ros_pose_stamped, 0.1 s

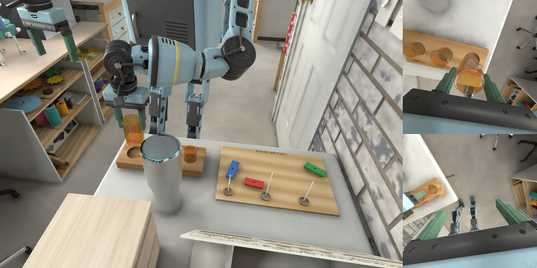R 419 -155 329, 0 0 -100, 0 -100 0, 110. L 444 78 158, 0 -1 -100, 22 -97 1, 58. Base. Camera 915 471 620, -71 -26 -65, -35 94 2
right_pose: {position: {x: 0.4188, y: -0.1554, z: 0.3291}, orientation: {x: -1.000, y: 0.001, z: 0.000, w: 0.000}}
right_gripper: {position: 0.1100}
left_pose: {position: {x: 0.4441, y: 0.0779, z: 0.1576}, orientation: {x: 0.994, y: 0.112, z: 0.001, w: 0.007}}
left_gripper: {position: 0.0576}
base: {forward: 0.0000, left: 0.0000, turn_left: 0.000}

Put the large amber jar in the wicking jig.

right_pose: {position: {x: 0.4186, y: -0.1548, z: 0.3292}, orientation: {x: -1.000, y: 0.001, z: 0.000, w: 0.000}}
left_pose: {position: {x: 0.4453, y: 0.0701, z: 0.1250}, orientation: {x: 0.994, y: 0.112, z: 0.003, w: 0.009}}
left_gripper: {position: 0.0465}
base: {forward: -0.0001, left: 0.0002, turn_left: 0.000}
